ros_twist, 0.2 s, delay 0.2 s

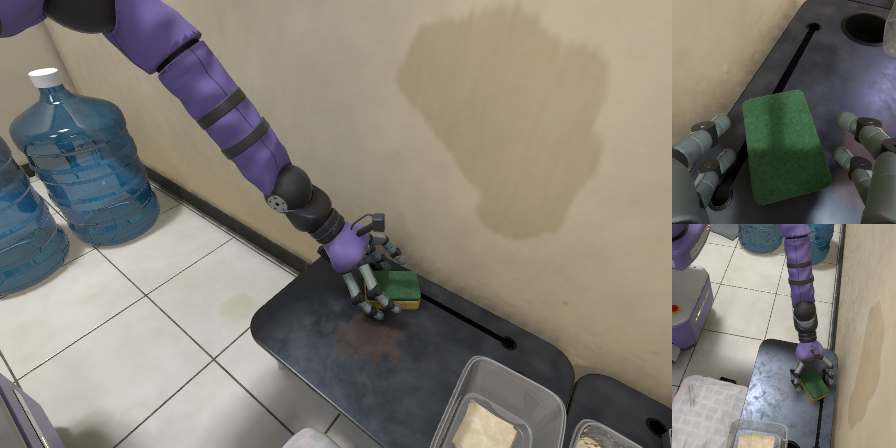R 630 -301 265, 30 -63 -72, -90 -43 0, 97, tips 19 -56 147, 18 56 146, -18 57 147, -18 -56 147. Camera 249 -485 749, 60 48 -64, 62 -78 -1

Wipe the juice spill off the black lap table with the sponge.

twist: {linear: {x: -0.042, y: 0.091, z: 0.156}, angular: {x: 0.03, y: 0.02, z: 0.00}}
gripper: {position: 0.097}
thumb: {thumb_x: 0.000, thumb_y: 0.000, thumb_z: 0.000}
index: {index_x: 0.000, index_y: 0.000, index_z: 0.000}
middle: {middle_x: 0.000, middle_y: 0.000, middle_z: 0.000}
ring: {ring_x: 0.000, ring_y: 0.000, ring_z: 0.000}
